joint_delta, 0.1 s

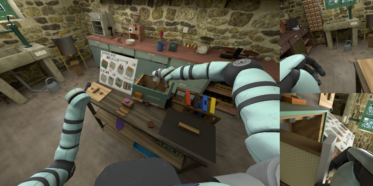R joints 88 49 -106 77 29 -28 34, 681 -216 1143, 71 -43 -56, 48 88 -6, 12, tips 12 23 104, 13 57 105, 5 38 53. L joints 21 12 -6 116 18 -126 133, 497 301 1135, 57 -5 -82, -19 -98 -7, 23, tips 14 -14 91, 14 -64 91, 5 -36 62. Torso joints 430. Base. Head -6 45. Camera 76 -9 1566, 70 -8 -71, -11 -99 0

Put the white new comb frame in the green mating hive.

R440479536468445504514488t502525490i504474489 L500500500500500500500501t500500500i499499501m500500500 B500500500
